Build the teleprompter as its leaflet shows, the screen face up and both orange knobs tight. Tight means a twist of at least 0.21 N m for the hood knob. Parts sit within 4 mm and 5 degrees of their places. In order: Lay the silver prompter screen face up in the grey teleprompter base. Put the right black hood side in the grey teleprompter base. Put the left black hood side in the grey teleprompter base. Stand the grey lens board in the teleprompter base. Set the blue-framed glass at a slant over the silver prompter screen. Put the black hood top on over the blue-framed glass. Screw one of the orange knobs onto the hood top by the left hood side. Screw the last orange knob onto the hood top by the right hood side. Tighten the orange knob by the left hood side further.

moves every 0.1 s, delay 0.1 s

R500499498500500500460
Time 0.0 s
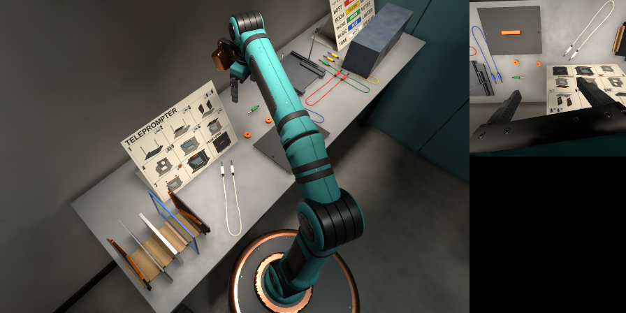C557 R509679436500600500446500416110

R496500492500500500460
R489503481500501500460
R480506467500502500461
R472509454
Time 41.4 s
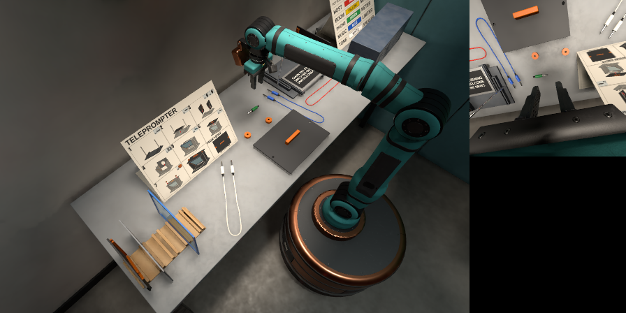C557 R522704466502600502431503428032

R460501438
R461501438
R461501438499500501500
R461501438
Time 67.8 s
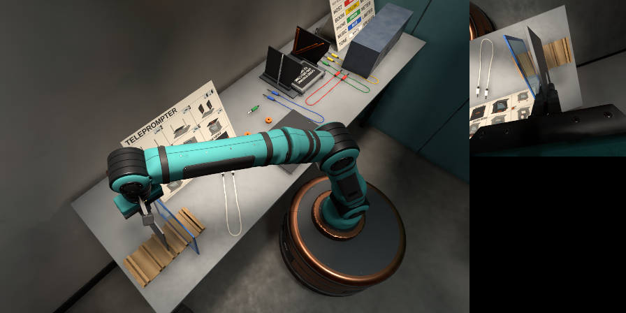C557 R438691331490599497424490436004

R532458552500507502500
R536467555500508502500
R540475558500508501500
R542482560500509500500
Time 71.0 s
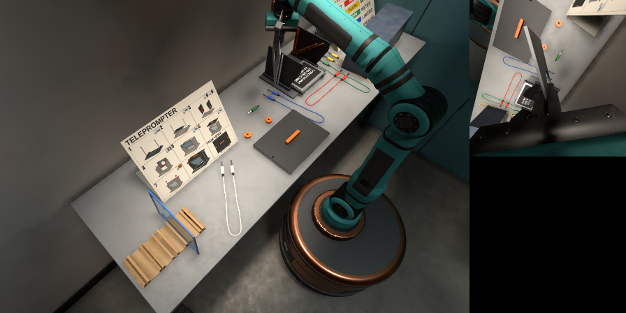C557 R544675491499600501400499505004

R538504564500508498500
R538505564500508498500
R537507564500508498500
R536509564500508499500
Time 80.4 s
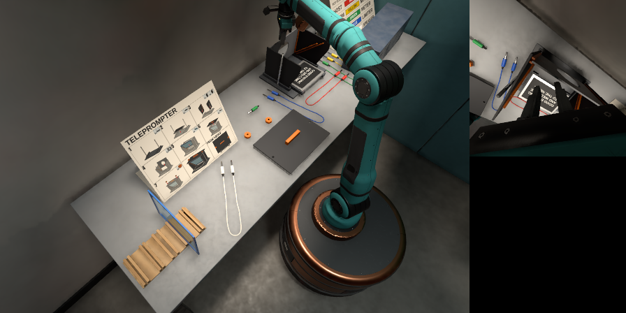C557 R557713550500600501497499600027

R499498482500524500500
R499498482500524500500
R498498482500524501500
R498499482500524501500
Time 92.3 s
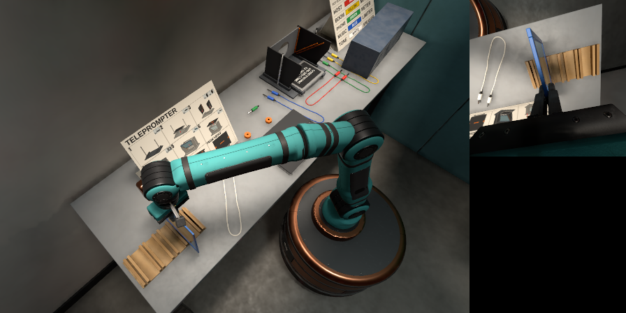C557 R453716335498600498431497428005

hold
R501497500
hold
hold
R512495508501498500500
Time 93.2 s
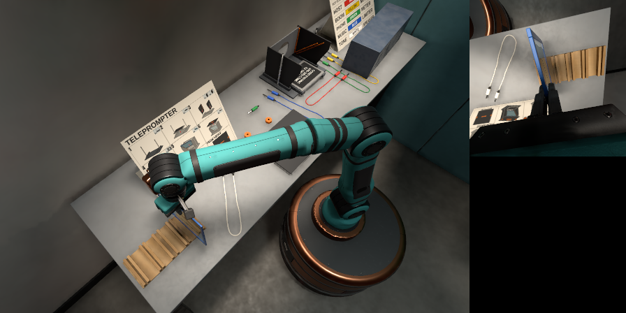C557 R461713340500600500434500425005

R553483547506490496500
R551483550506490496500
R551483551506490497500
R550483552506490497500
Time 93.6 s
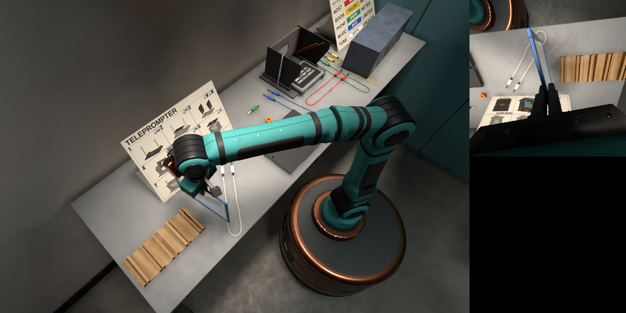C557 R478708355504600506443507418005

R550483553506490497500
R549484553506490496500
R549484554507490496500
R548484554507490497500
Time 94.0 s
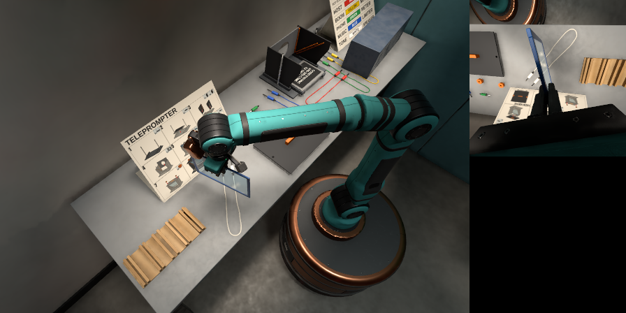C557 R494703373507599512453514413005

R548484555507490497500
R547484556507490497500
R546485556507490497500
R545485556507490498500
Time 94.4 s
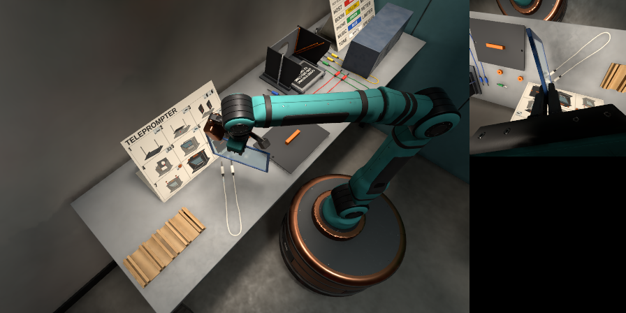C557 R509698391508598521464522409005

R545485557508490498500
R544485558508490498500
R543486559508490498500
R542487559508490499500
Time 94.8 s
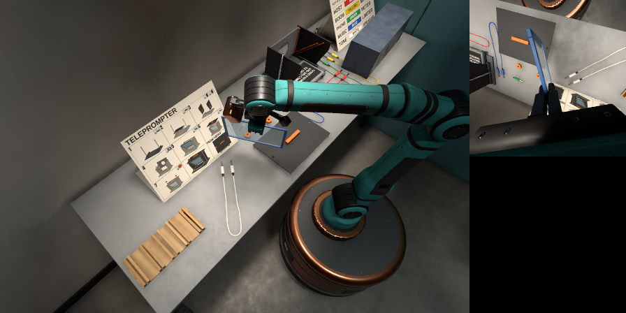C557 R524694409508595529475530408005

R542487559508490499500
R543486559509490499500
R543486559509490499500
R542486558509490499500
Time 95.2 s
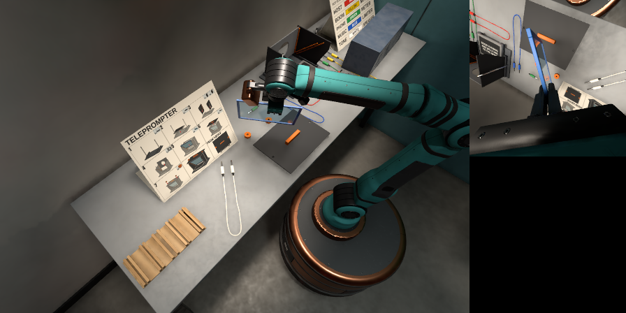C557 R537691429505593538486538408005

R542486558509490499500
R542486558508490499500
R542486558509490500500
R542485558509491500500
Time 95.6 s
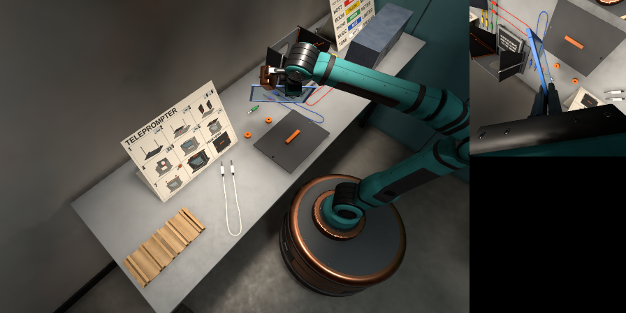C557 R551687448501589546497546411005

R542485558509491500500
R542485558509491500500
R541485558509490501500
R541485557509490501500
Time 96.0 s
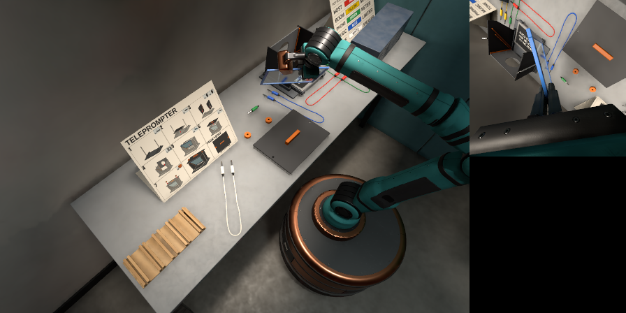C557 R565683467495585553507553416005

R540485556509491501500
R539486555508491501500
R539488554508492501500
R539490555508491502500
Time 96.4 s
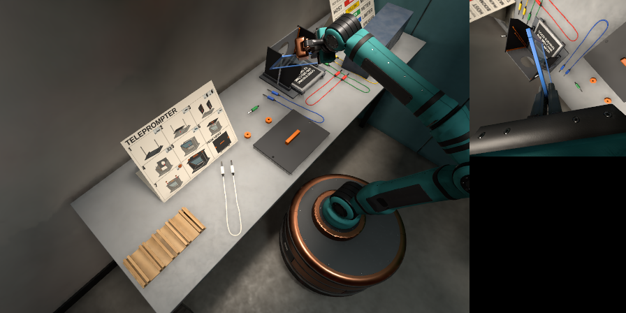C557 R578679485487580559515560422005

R539491556508492502500
R539494557508491502500
R539498558507491502500
R538506557507489502500
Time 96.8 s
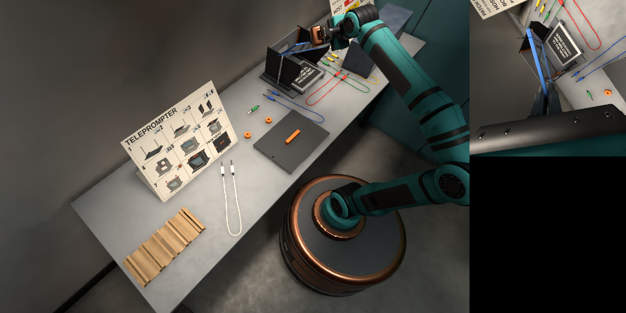C557 R590676503479575563522567429005

R535514554505488501500
R529519545504489500500
R521522533503491500500
R513517520502493500500
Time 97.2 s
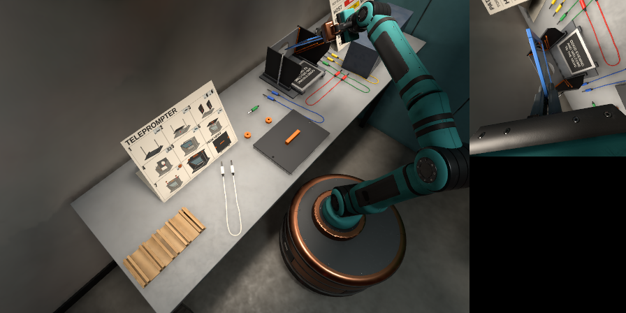C557 R601681520470571563530570435005

R506510509
hold
hold
hold
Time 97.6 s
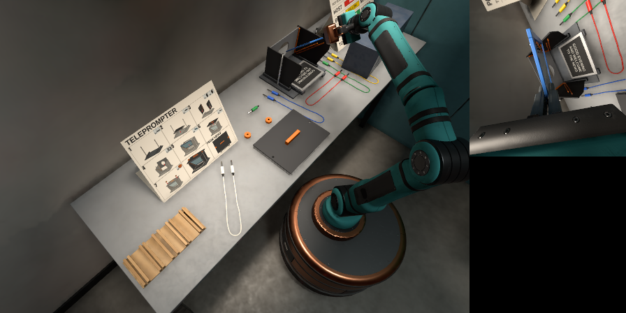C557 R603685524467571562533571438005

hold
hold
hold
R500498497
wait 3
R500500499
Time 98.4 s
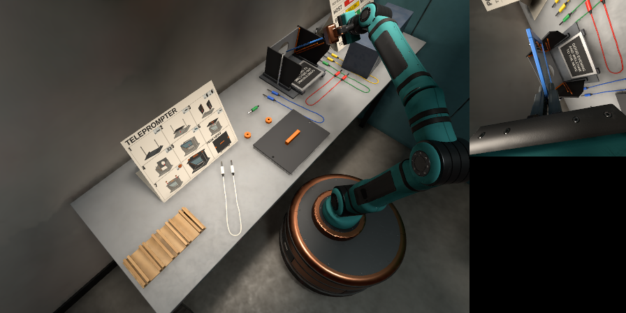C557 R603685523467571562533571438005

R500503499
R499508499
R501513499500499501500
R503515499500497501500
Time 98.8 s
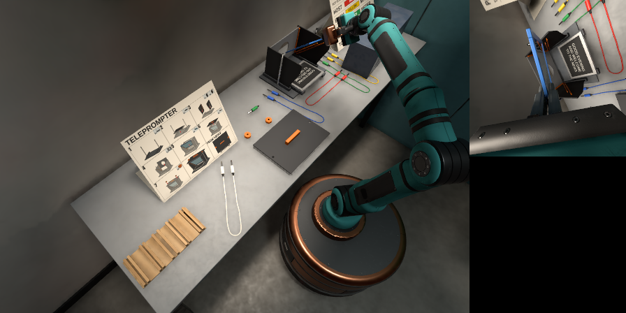C557 R602687523467571563533571438005

R510511499500493501500
R515505499501490500500
R520500499501487500500
R521499499501486500500
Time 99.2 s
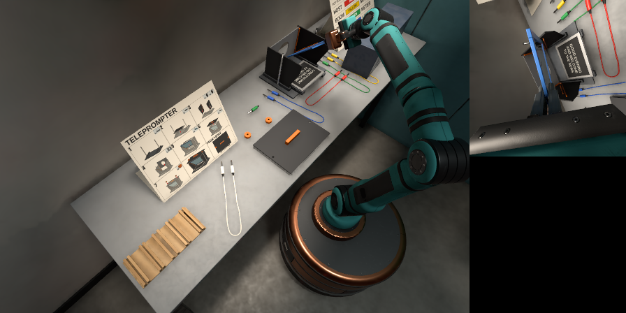C557 R605691523461570560538571441005

R521499500500486500500
R519498500500486500500
R517498500500488500500
R513499500500491500500
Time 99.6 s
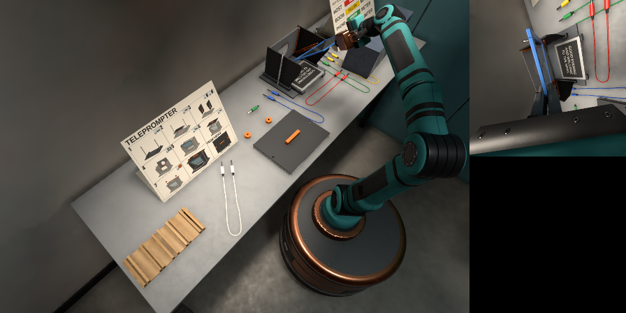C557 R612691523452570552547571448005

R508499500
hold
hold
hold
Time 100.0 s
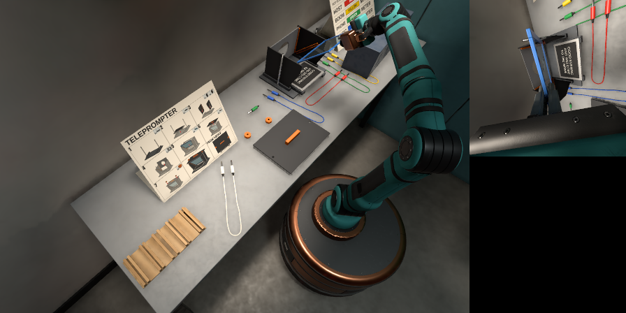C557 R614691523449571549551571450005

R500500499
R498502501
R496507503
R493511506
R492514507
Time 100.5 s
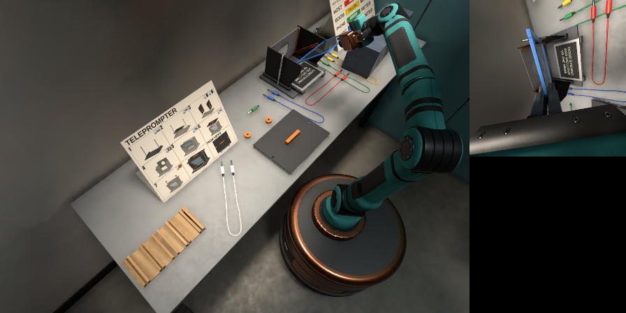C557 R613693524449571549551571450005

R491515507
R493513506500499501500
R494510505
R495506504
